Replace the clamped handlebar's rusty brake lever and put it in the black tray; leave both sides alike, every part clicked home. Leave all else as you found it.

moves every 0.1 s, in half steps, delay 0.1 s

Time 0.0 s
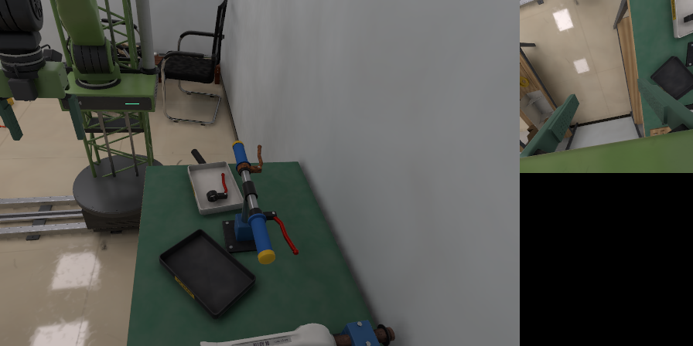C539 R405600387500600500598500519104e376477482

hold
B500500504
B500500514
B500500529
B500500543
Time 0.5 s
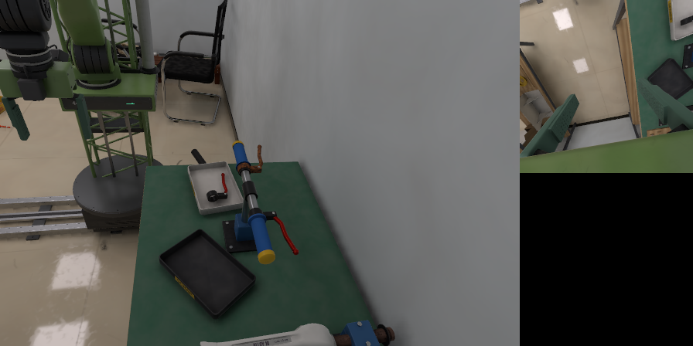C539 R413600389500600500597500523104e380477483

B500500554
B500500563
B500500570
B500500574
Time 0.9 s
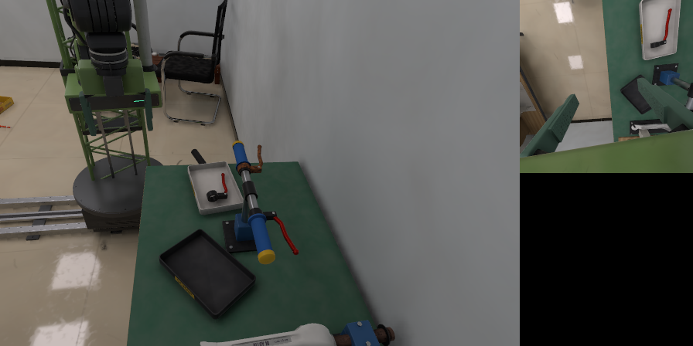C539 R447600404500600500591500540104e397477491

B500500575
B500500572
B500500566
B500500558
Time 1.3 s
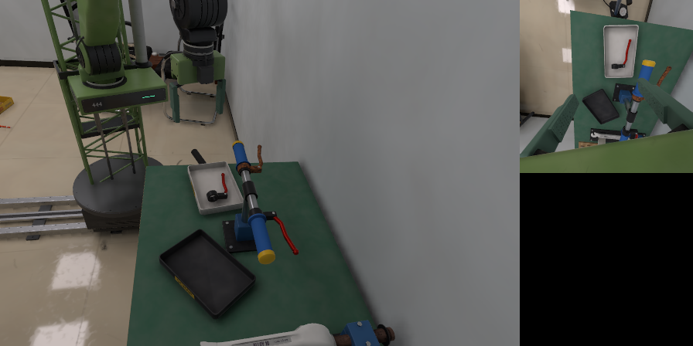C539 R482600430500600500581500559104e415477503

B500500548
B500500535
B500500521
hold
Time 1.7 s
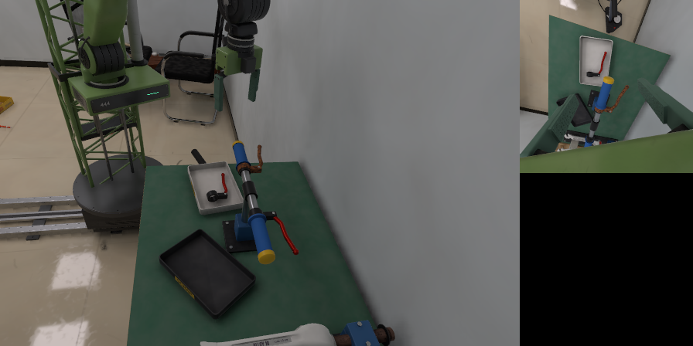C539 R498600446500600500574500568104e424477512

hold
hold
hold
hold
R501510504493508498500
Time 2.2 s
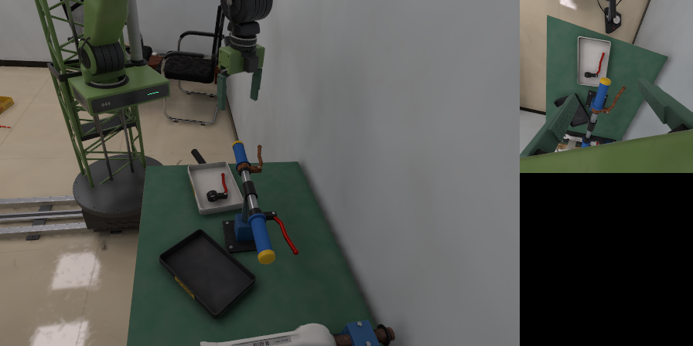C539 R498600446500600500574500568104e424477512

R501520507485514497485
R502526512481520495500
R500530510477524493467
R500532513475524492500
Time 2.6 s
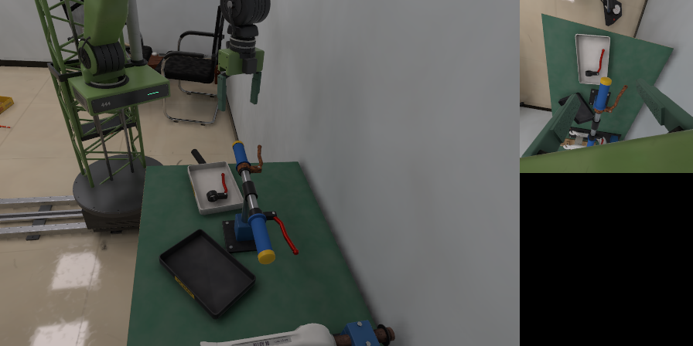C539 R498604448502599489581505558085e424476516

R500530513476524489476
R499530511477522488500
R499526511478522489500
R499524511481520490500
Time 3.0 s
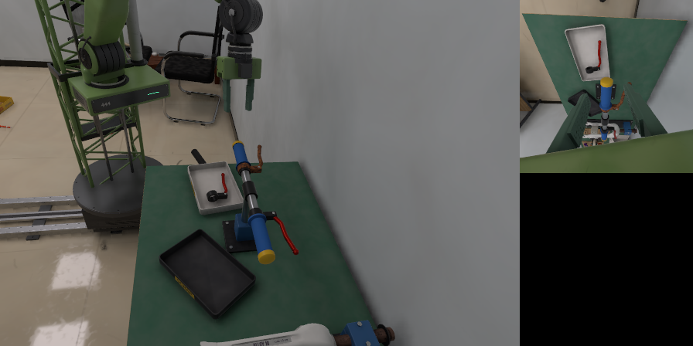C539 R498612450506595469591507540054e425474521

R500522510482518491500
R499520508484516490500
R502518509484514490500
R499518508487514490500
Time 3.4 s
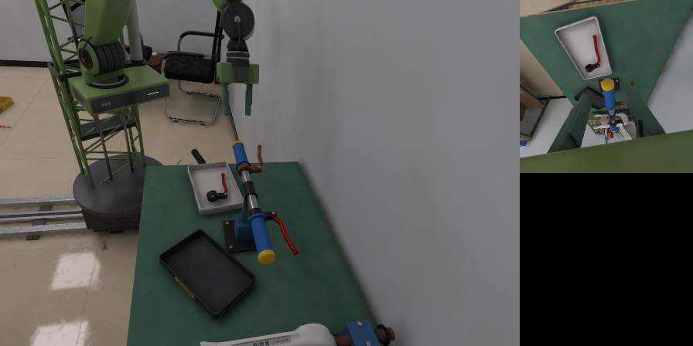C539 R498616452508590458595505530054e427475524

R499518506487514490500
R499514506488512492500
R499510506491508492500
R500506503
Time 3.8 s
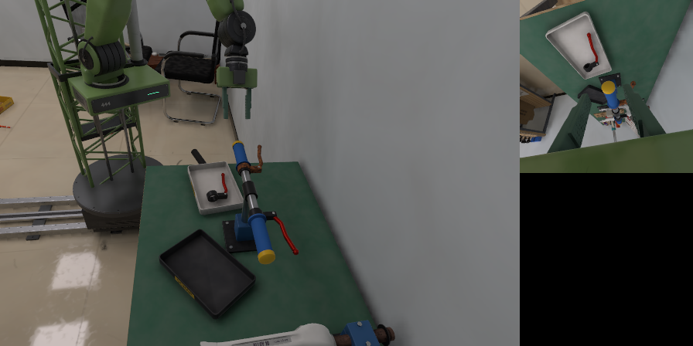C539 R498619454510586449598501521054e430476525

hold
hold
hold
hold
R501508492
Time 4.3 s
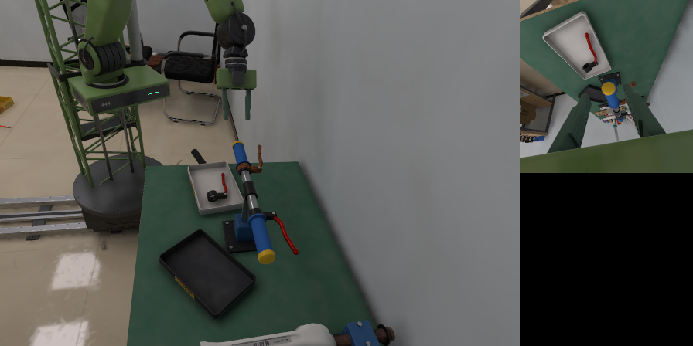C539 R498620454511585448598500520054e430476525

R504516479
R508532460
R510544446
R512554441
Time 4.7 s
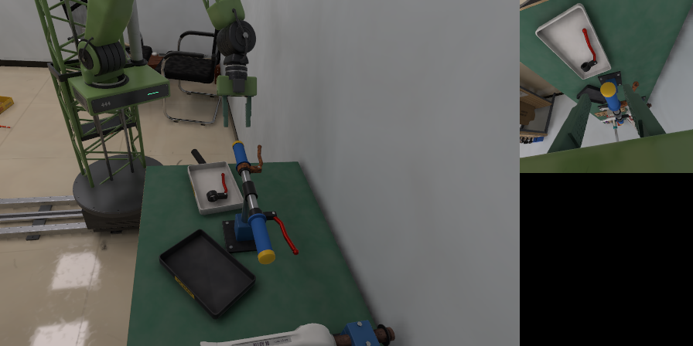C539 R500628445511585448598500520054e435480518

R511554450
R508544465
R505528481
R501512492
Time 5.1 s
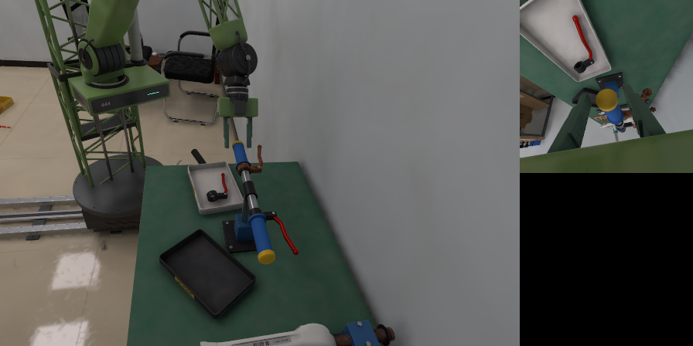C539 R501636438510585448598500520054e441487510

hold
hold
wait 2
R500500500500500500460
R500500500500500500460
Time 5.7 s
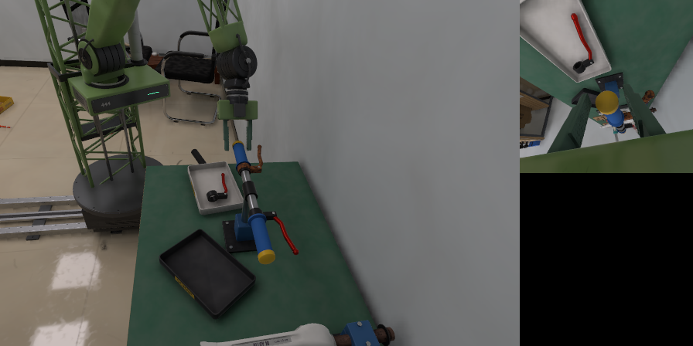C539 R501636438511585448598500520051e441487510

R500500500500500500460
R500500500500500500460
hold
hold
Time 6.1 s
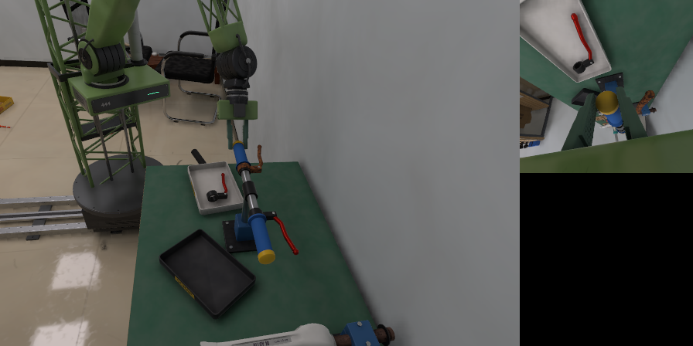C539 R501636438511585448598500520032e441487510

R500500503
R499500508
R497500515
R496500521
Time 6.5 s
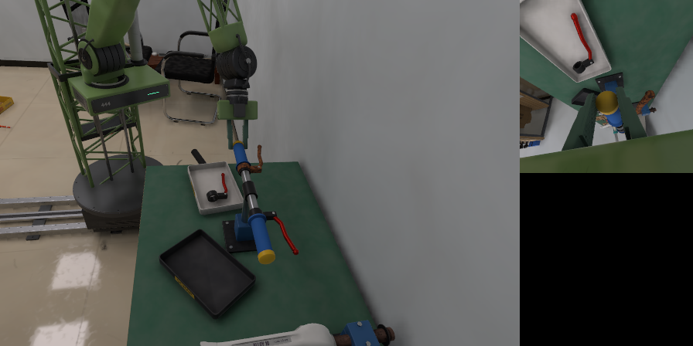C539 R501636439511585448598500520032e441487510

R497498518
hold
hold
hold
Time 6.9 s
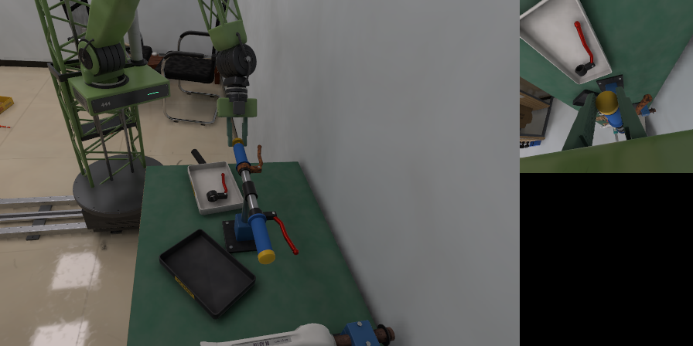C539 R501636441511585448598500520032e441486511

R497502513
R496502527503500500500
R503508544511500504500
R512518552519500505500
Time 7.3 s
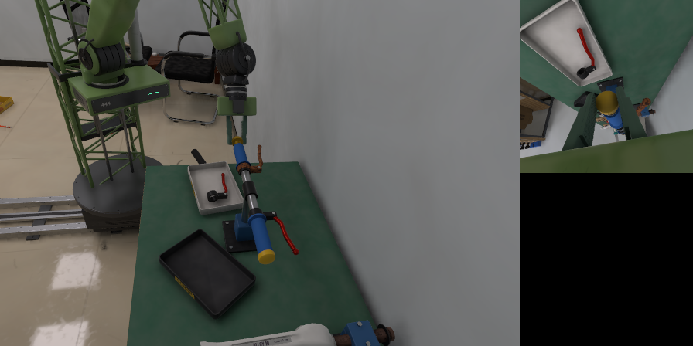C539 R501637448509588453598500520032e441486514

R522532552522500505500
R527544543524500504500
R529554533525500505500
R530558524525500505500
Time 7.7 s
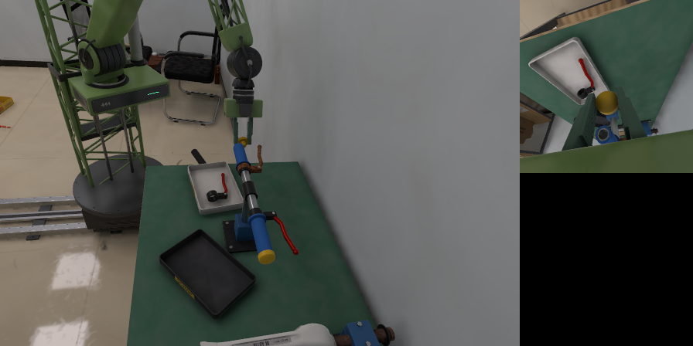C539 R506645456506594466598500520032e447490512

R530562517527500504500
R529568513527500504500
R526574507528500506500
R525576508531498506500
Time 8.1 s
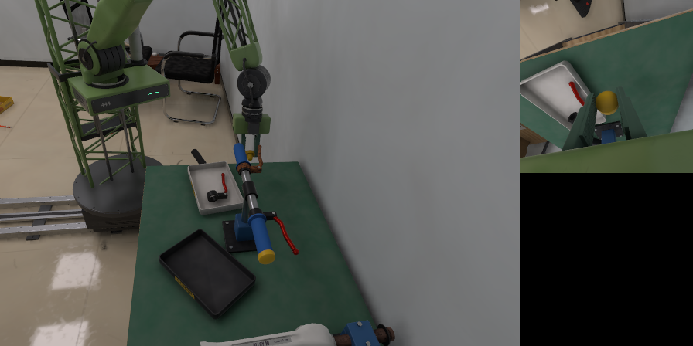C539 R512660459503599485598500520032e457501504

R518572503527500504500
R511562501520500502500
R505542503511500501500
R501526502
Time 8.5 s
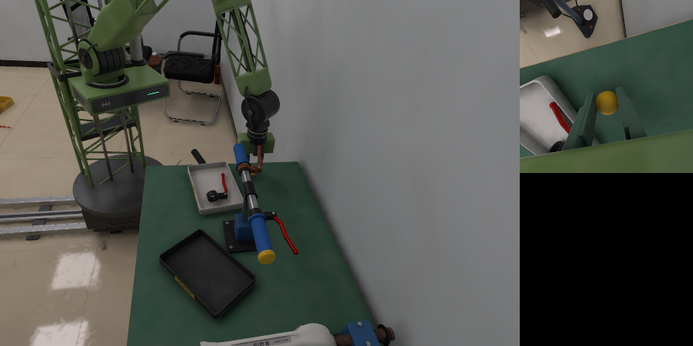C539 R515673459500600500598500520032e464512495

hold
R499502498500500500510
R498500501500500500504
hold
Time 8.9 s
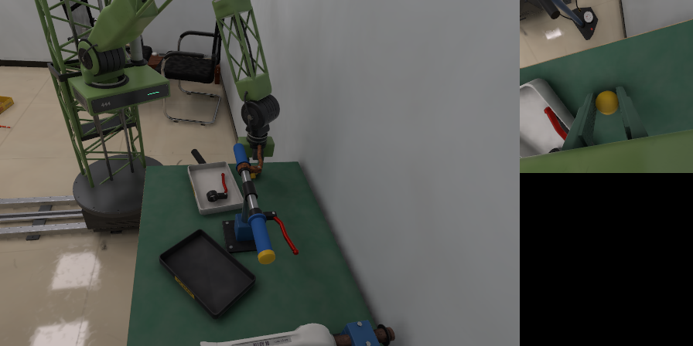C539 R515674459500600500598500520036e464513495

hold
hold
hold
hold
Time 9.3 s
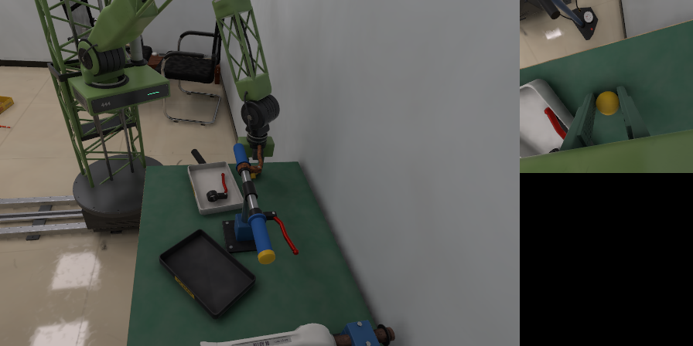C539 R515674459500600500598500520036e464513495

hold
R500488500500500500518
R500472500
R496452498
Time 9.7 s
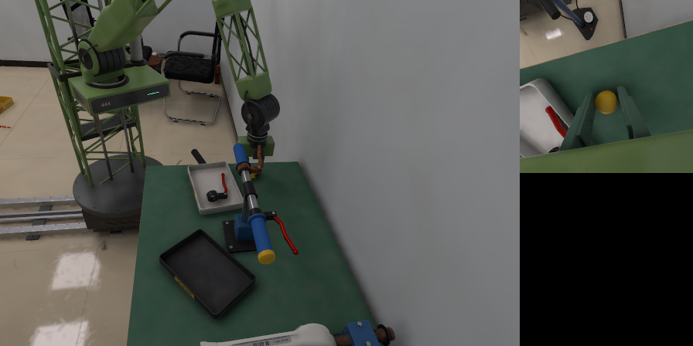C539 R515670459500600500598500520053e463511496

R488438494
R471426493501500502500
R456420490503500500500
R449418485503500500500
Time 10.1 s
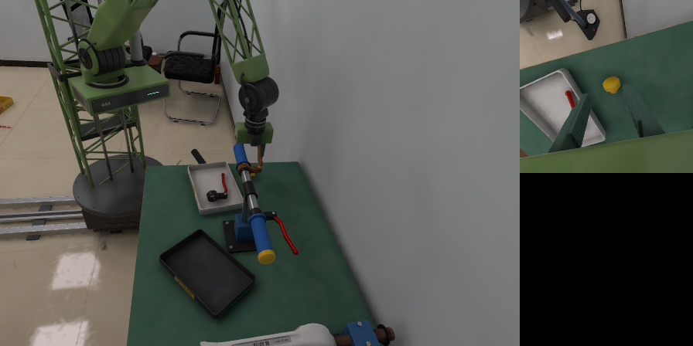C539 R509656458500600501598500520054e453501499

R453418477503500500500
R464426462
R476440445503500503500
R490456428503500503500
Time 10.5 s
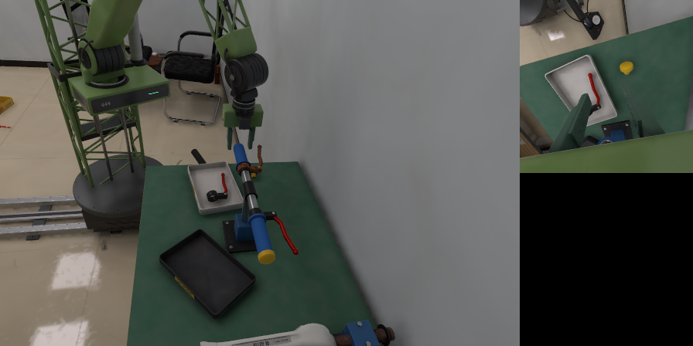C539 R501640450500600503598500520054e441492499

R503470415503500500500
R510484412503500500500
R515494418
R513500437
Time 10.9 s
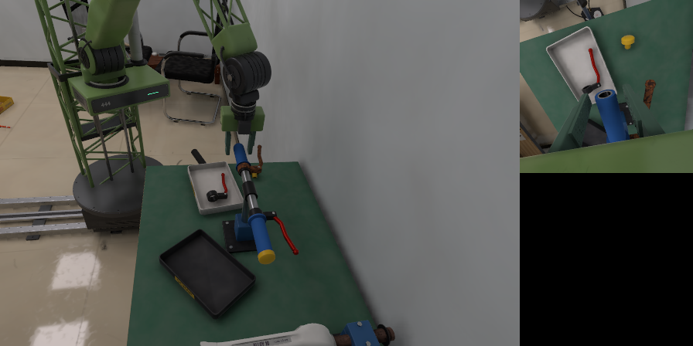C539 R502636432499600505598500520054e440497490

R510500461
R503502482
hold
hold
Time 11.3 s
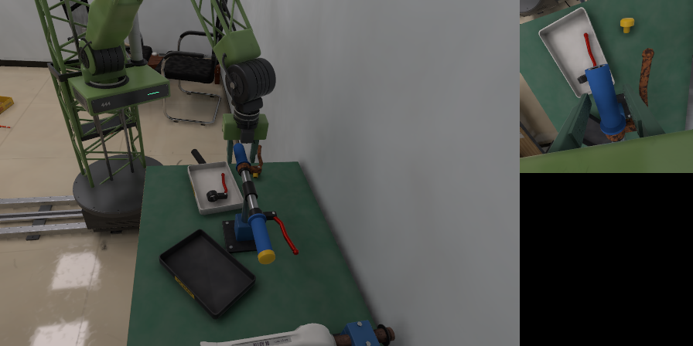C539 R503636427499600505598500520054e441500487

hold
hold
hold
hold
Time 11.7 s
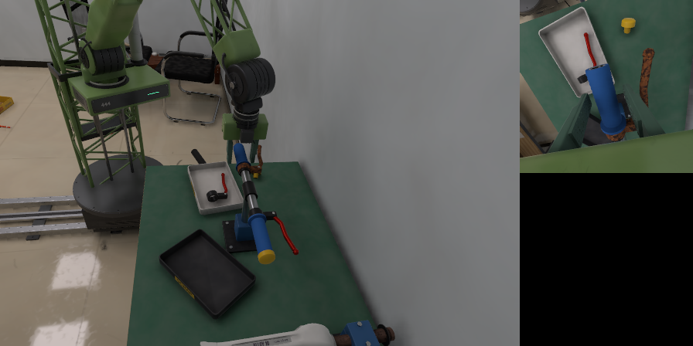C539 R503636427499600504598500520054e441499487

hold
hold
hold
hold
hold
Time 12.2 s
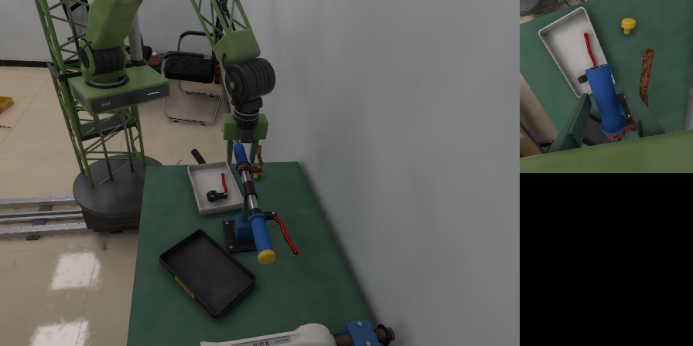C539 R503636427499600504598500520054e441499487

R500500500500500500460
R500500500500500500460
R500500500500500500460
R500500500500500500460
R500500500500500500490
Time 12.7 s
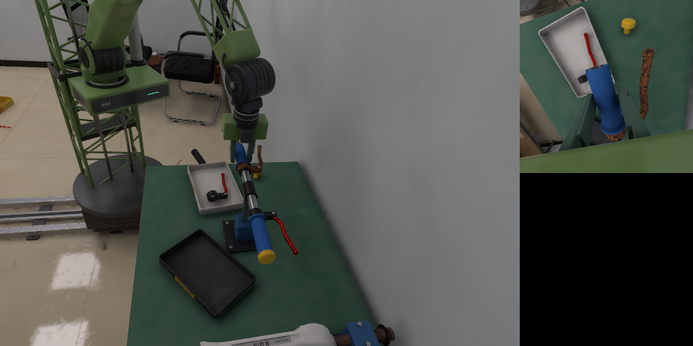C539 R503636427499600504598500520031e441499487

R500500500500500500490
R500498500500500500490
R499498506
R499498511
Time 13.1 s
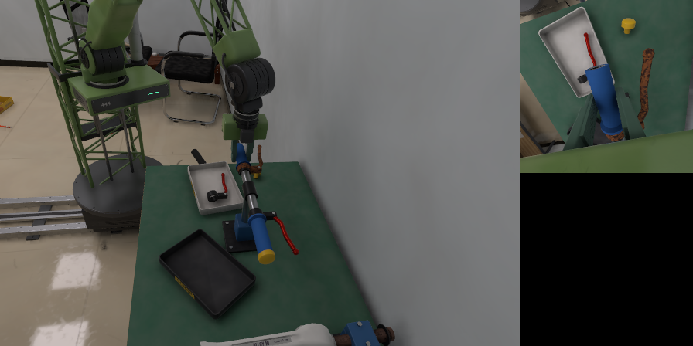C539 R503636427499600504598500520030e441499487

R497498518
R495498522
R498500510
hold
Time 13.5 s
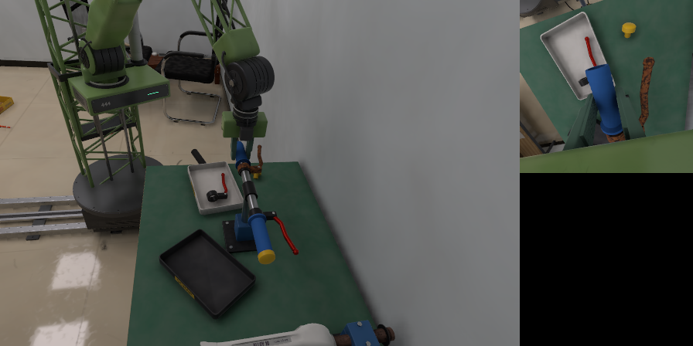C539 R503636430499600504598500520030e441498489

hold
R499500514
R494500531
R489498556
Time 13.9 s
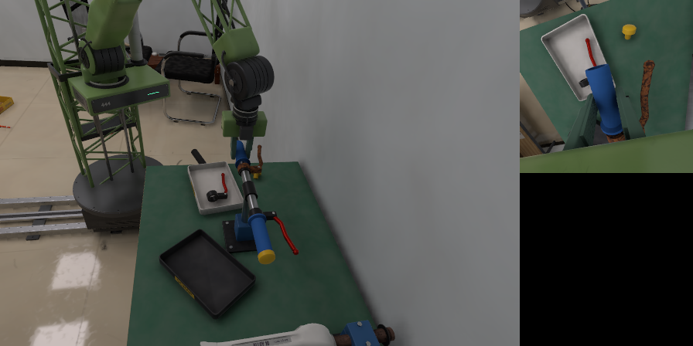C539 R503636432499600505598500520030e440497490

R484498575
R481498585
R485500579
R498504564
